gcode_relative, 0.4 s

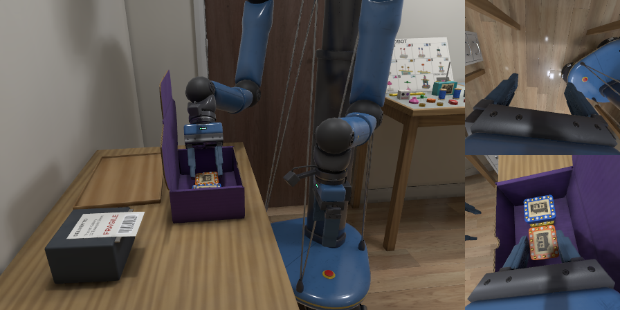R 586 56 854, 38 50 -78, 79 -62 0, 55. L 454 311 750, 3 0 -100, -72 -69 -2, 94. Base. Camera 1060 646 1211, -64 -67 -38, -72 70 -3

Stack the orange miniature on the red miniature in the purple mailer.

T1 G91 G1 X0.7 Y0.4 Z-8.2 A0.0 B-0.2 C0.0 S45.0
